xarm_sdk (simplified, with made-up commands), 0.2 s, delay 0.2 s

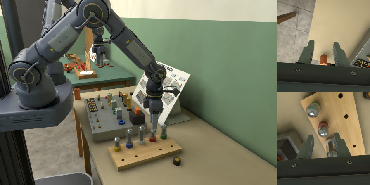R 526 -281 110, 0 0 -100, -12 -99 0, 41. L 342 419 222, 0 0 -100, 39 -92 0, 39. Base. Camera 292 -1012 538, 21 91 -35, 97 -22 1
right.set_servo_cartesian([526.5, -281.4, 109.7, -180.0, 0.1, -6.8])
right.set_gripper_position(315)
left.set_servo_cartesian([341.5, 419.4, 222.3, -179.8, 0.1, 22.8])
left.set_gripper_position(300)
base.move(0.0, 0.0, 0.0)

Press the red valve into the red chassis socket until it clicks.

right.set_servo_cartesian([527.0, -281.6, 87.7, -180.0, 0.1, -6.8])
left.set_servo_cartesian([341.5, 419.4, 222.2, -179.8, 0.1, 22.8])
